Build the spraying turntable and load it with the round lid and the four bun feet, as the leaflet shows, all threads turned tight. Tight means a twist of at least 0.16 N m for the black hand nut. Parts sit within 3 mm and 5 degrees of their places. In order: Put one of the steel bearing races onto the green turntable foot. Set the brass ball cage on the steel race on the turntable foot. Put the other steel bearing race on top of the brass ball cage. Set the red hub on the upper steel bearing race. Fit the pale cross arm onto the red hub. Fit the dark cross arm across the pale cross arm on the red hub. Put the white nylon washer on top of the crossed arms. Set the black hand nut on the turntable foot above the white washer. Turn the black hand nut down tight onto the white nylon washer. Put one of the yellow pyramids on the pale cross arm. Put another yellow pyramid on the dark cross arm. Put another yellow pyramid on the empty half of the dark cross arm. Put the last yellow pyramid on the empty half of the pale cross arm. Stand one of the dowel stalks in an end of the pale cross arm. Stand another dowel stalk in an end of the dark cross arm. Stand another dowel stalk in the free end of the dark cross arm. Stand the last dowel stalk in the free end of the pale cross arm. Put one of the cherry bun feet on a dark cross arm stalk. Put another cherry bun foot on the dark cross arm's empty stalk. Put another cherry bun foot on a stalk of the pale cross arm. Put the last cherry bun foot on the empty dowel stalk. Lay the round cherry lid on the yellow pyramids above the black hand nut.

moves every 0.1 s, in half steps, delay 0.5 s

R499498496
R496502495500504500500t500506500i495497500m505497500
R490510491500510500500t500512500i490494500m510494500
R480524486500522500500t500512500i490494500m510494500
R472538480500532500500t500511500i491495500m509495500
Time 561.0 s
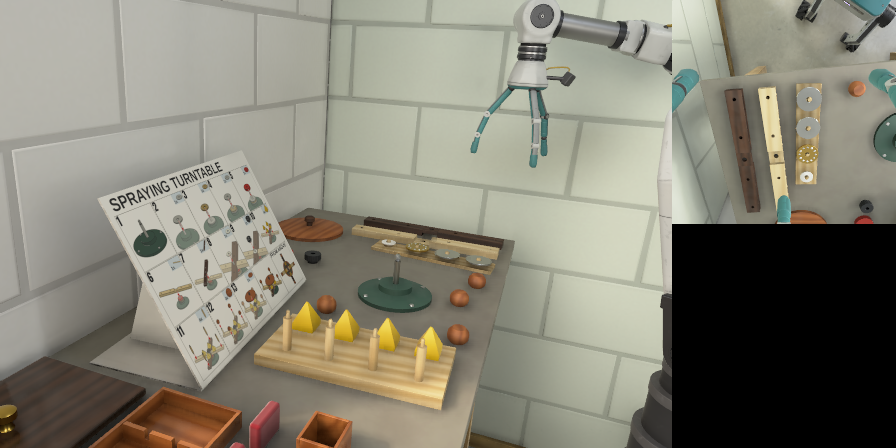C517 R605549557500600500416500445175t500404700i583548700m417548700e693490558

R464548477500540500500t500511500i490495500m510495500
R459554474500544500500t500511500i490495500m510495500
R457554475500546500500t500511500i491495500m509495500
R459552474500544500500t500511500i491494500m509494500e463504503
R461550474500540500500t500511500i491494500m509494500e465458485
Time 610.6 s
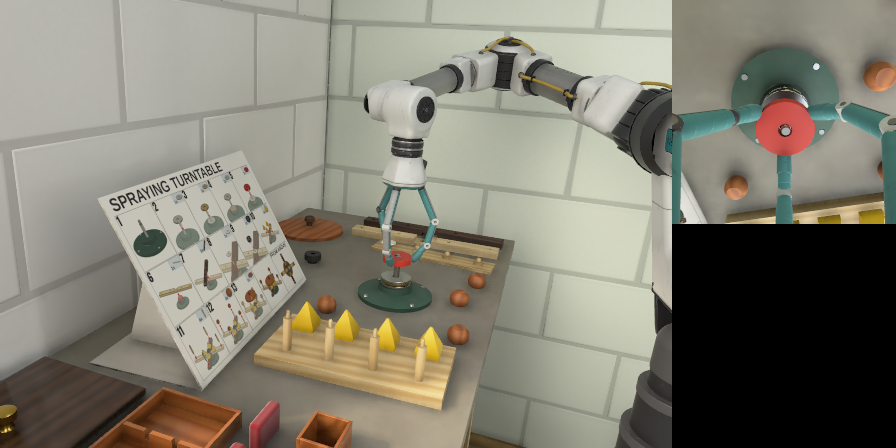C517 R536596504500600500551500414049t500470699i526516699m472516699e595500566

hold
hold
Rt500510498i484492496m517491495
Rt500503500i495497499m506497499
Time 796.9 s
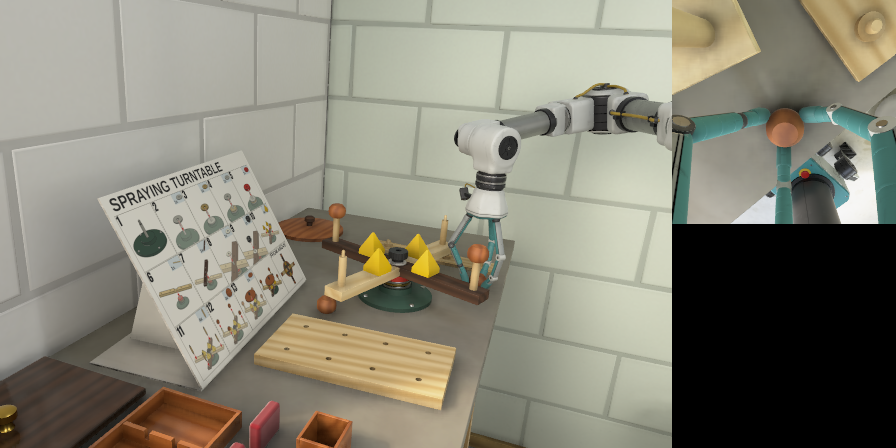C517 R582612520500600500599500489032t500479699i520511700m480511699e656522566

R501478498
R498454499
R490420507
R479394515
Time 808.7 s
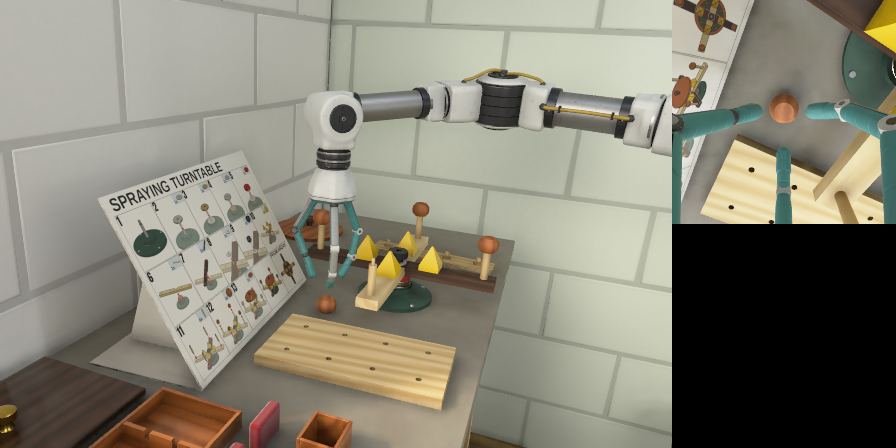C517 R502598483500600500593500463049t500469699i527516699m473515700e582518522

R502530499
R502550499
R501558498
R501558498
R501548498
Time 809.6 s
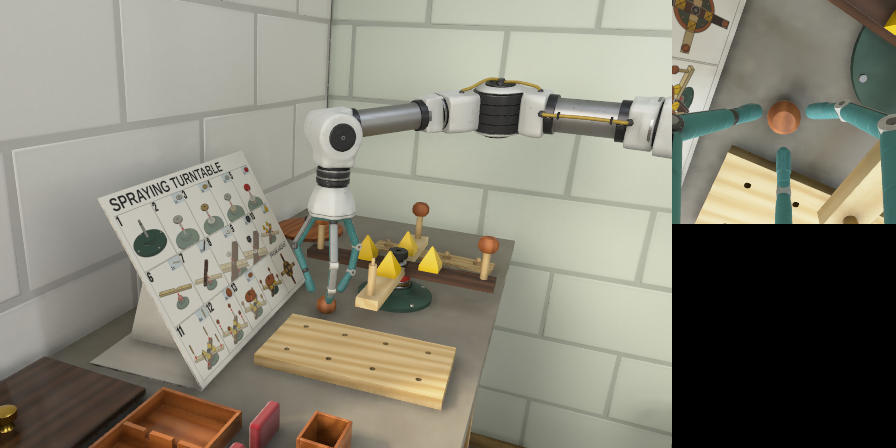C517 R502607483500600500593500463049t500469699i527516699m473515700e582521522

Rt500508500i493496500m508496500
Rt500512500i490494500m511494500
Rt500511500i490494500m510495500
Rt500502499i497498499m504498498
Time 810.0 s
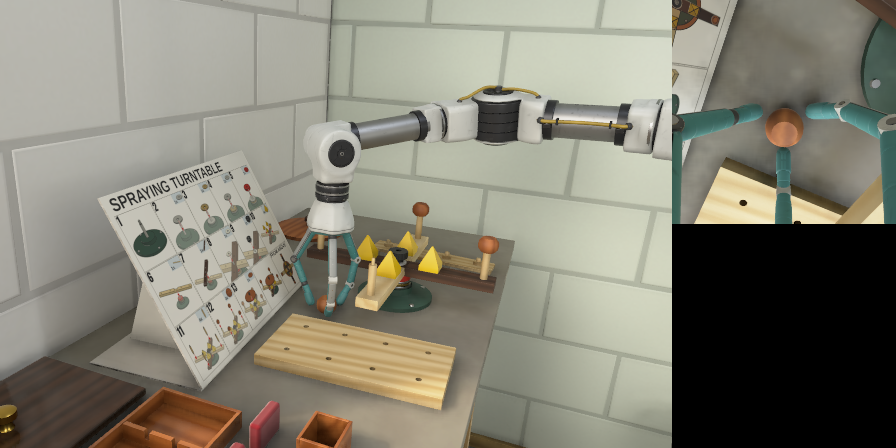C517 R502612483500600500593500463049t500469699i527516699m473515700e582525521

Rt500505498i492495497m510494496
Rt500509496i486492494m515491493
Ri487494495m514492495
hold
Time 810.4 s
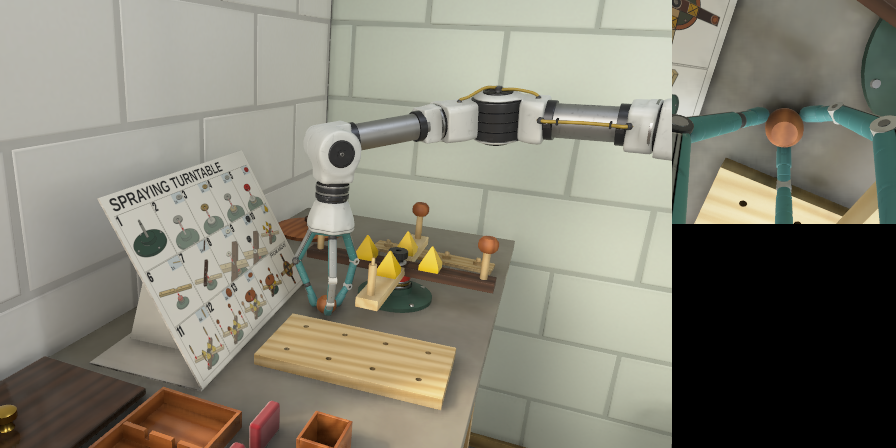C517 R502612483500600500593500463032t500478700i520512700m480512701e582525521

hold
R505476495
R509452490
R523420477
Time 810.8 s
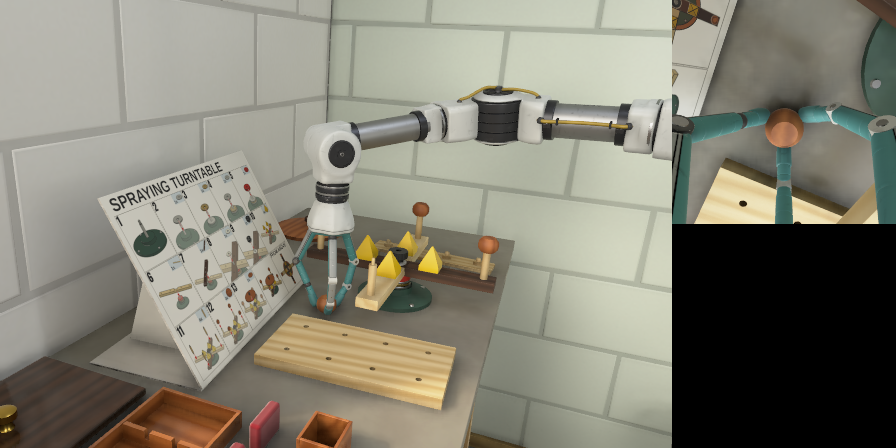C517 R502612483500600500593500463031t500479699i520511699m481511699e582525521

R535398464
R547382453501500498500
R554372447
R557368445
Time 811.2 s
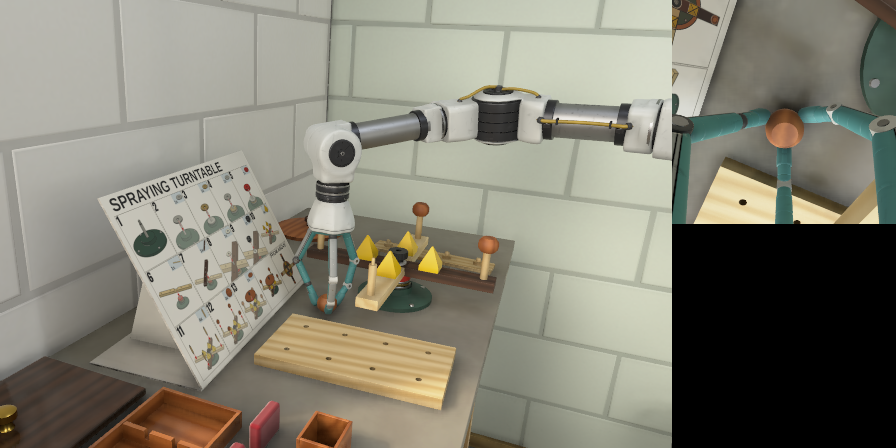C517 R502610482500600500593500463031t500479699i520511699m481511699e582523522

R557366443e514426502
R555370445i487495497m513491496
R552378448
R544400456
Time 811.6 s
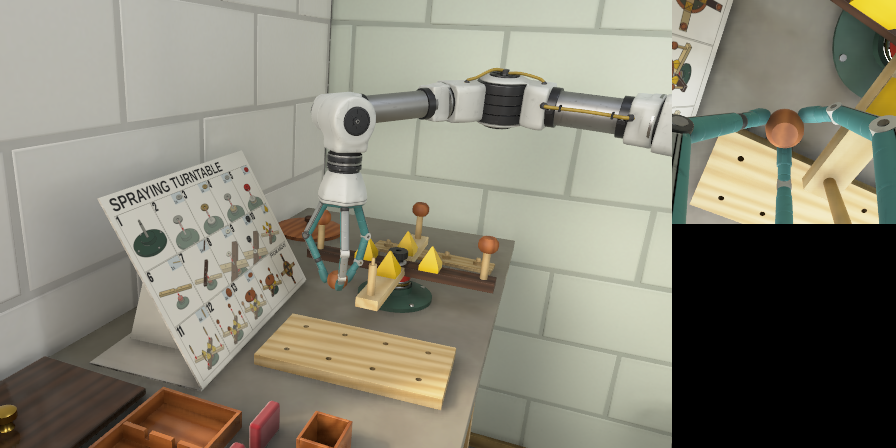C517 R508593476500600500593500463031t500479698i520511699m481511699e584514524

R534424466
R521452479
hold
Rt500508498i488494496m515492495
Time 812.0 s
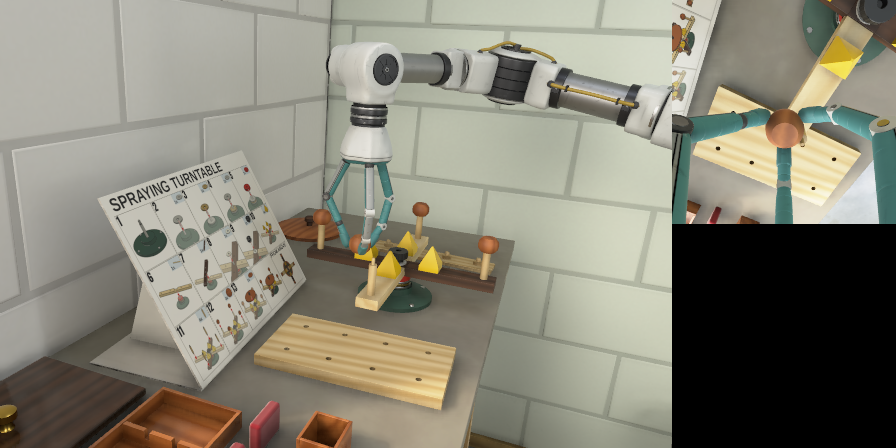C517 R516574469499600500593501463031t500479698i519511699m481511699e586505525

R503496497
hold
hold
R501518498
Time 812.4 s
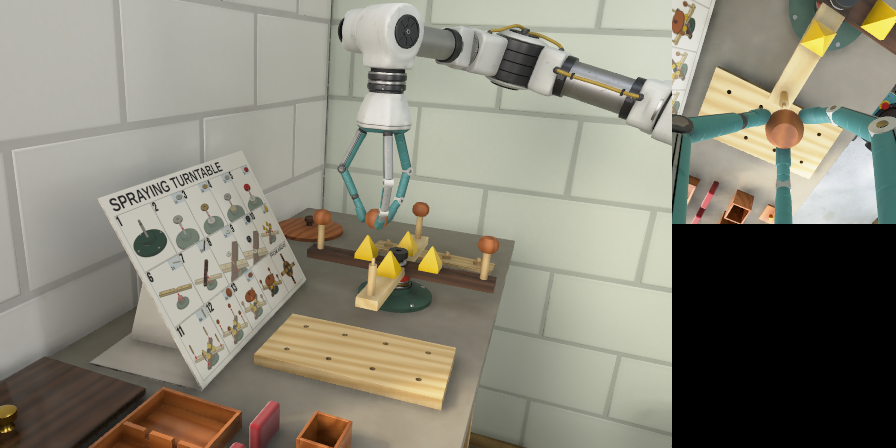C517 R521563464500600500593500463031t500479698i519512699m480510699e587498524

R498542499
R498566499
R498576499
R499566498
R501552496
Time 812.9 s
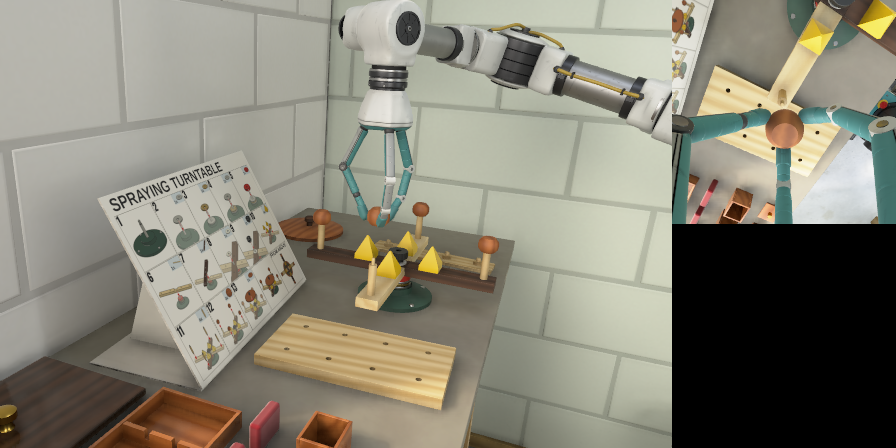C517 R522562464500600500593500463031t500479698i519512699m481511699e587498524

R501538498
R501530496
R501520498m515493495
hold
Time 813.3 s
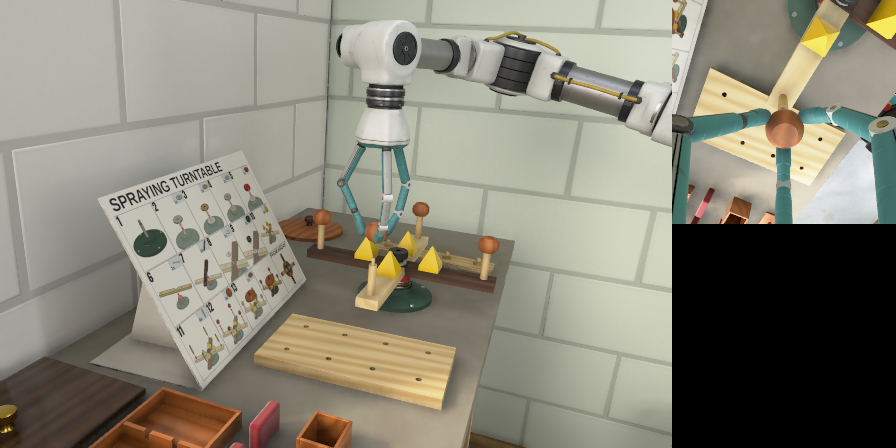C517 R521572464500600500593500463031t500479698i519512699m481511699e586503524

hold
hold
R503498497
hold
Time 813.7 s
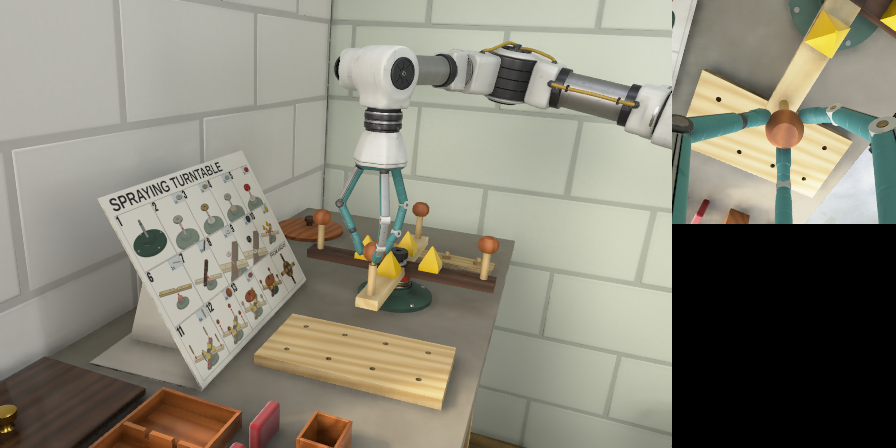C517 R521579464500600500593500463031t500479698i519512699m481511699e586506525

hold
Rt500504499i494497498m508496498
Rt500499500i500500501m500500501
Ri501500500m499500500
Rt500498500i501501500m499501500
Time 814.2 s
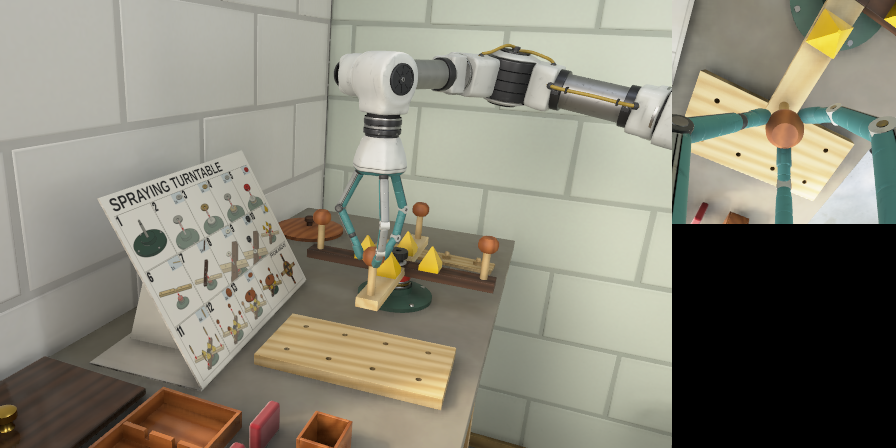C517 R521580464500600500593500463031t500479698i519512699m481511699e586506525

Rt500498500i501501499m498501499
Rt500497500i502501500
Rt500495500i504502500m495503499
Rt500495500i504502500m496502500
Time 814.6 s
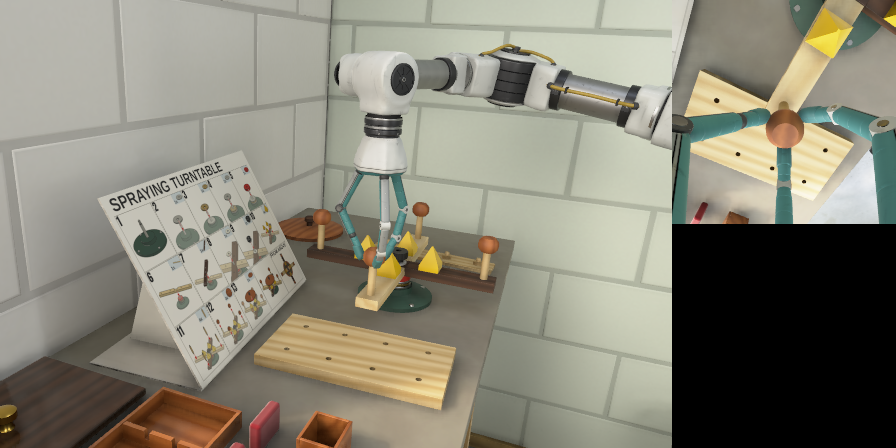C517 R521580464500600500593500463034t500478699i520512700m479512700e586506525

Rt500496501
Ri502501500
hold
hold
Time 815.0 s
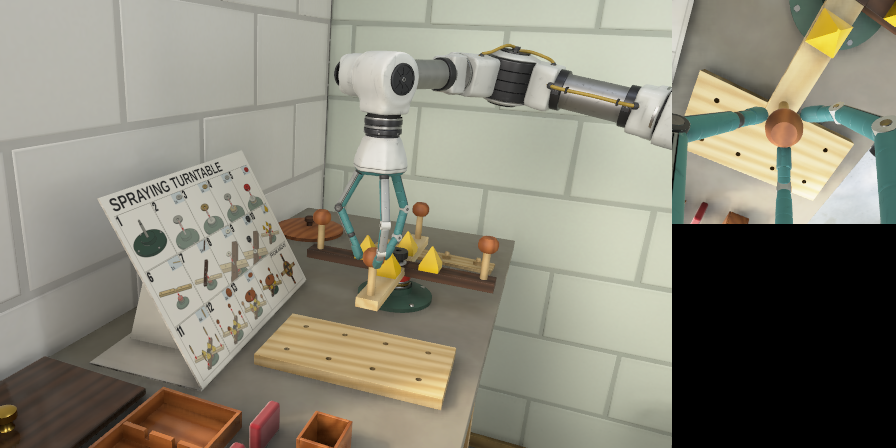C517 R521580464500600500593500463040t500474699i523513699m477513699e586506525

R501480498
R500458500t500503500i498499500m502499500
R500434515t500504499i496498499m504498499
R498422535t500508498i491494498m510494498
R496438572t500501500i500499500m501499500
R494462604t500498501i502501501m498501501
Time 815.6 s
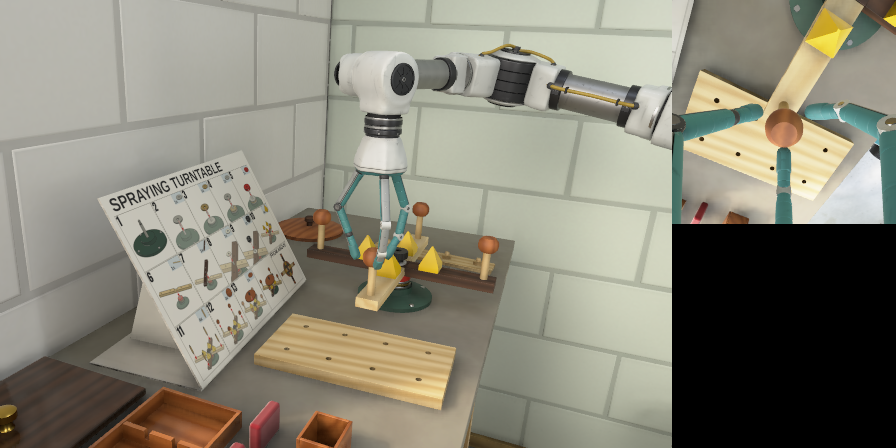C517 R521580464500600500593500463047t500470700i526515699m474515699e586506525

R492492624
R491512635
R491526635m499501500
R491534635
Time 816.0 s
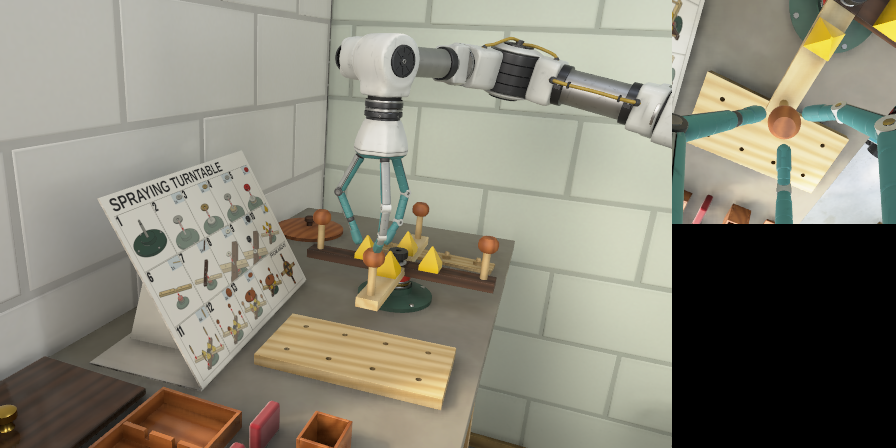C517 R521572466500600500593500463037t500475699i522513698m479512698e587503526

R492536633
R492536633e533520536
R491536626
R492532616
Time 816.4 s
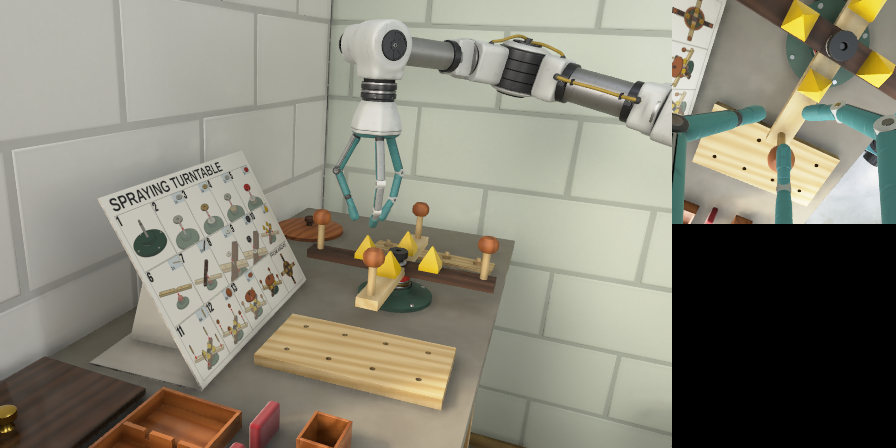C517 R519569487500600500593500463041t500473700i523514699m477513699e595503535

R494526596
R496518572
R498510543
hold
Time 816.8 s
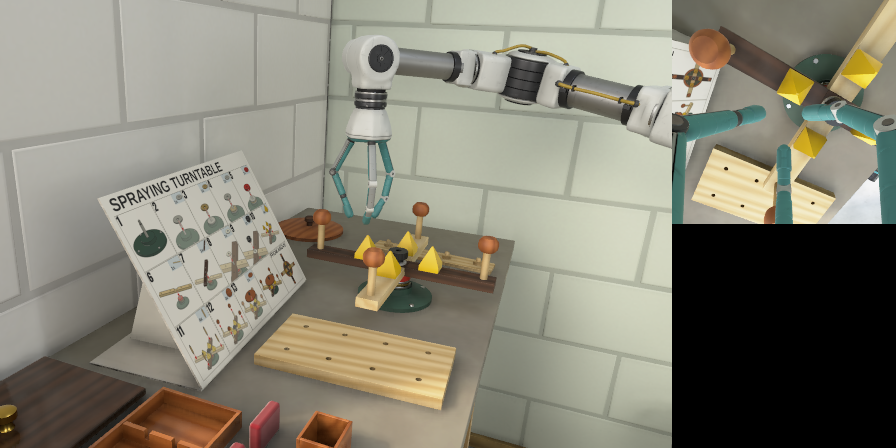C517 R517575509501600500593499463041t500473700i523514699m476514699e601507542

hold
hold
hold
B503498500
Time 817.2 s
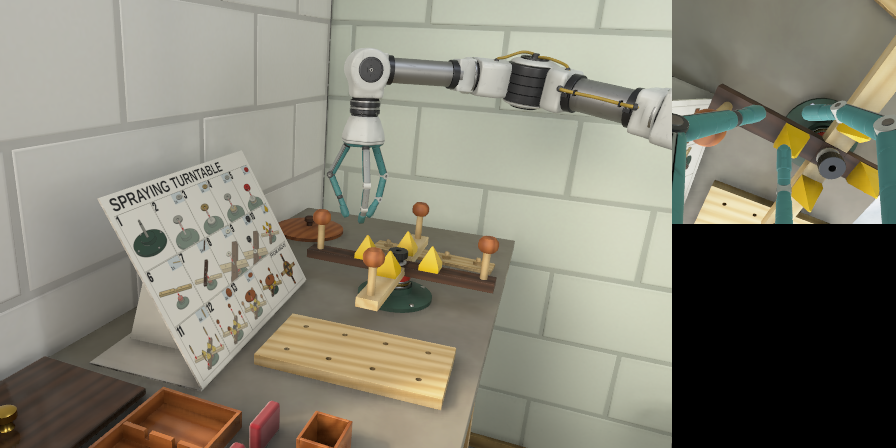C517 R516579524501600499593499463041t500473700i523514699m476514699e603509544

B512492500
B525484500
B538477500
B546472500
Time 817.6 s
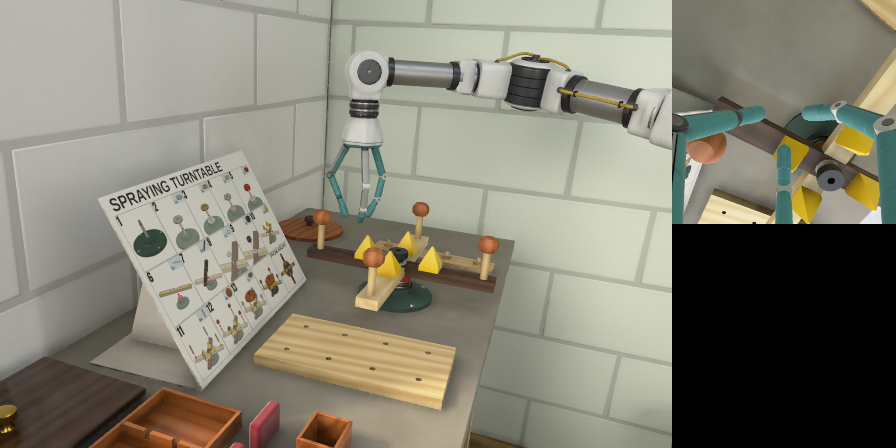C517 R516580526500600500593500463041t500473700i523514699m476514699e603509544

B550470500
B550471500
B545474500
B537479500
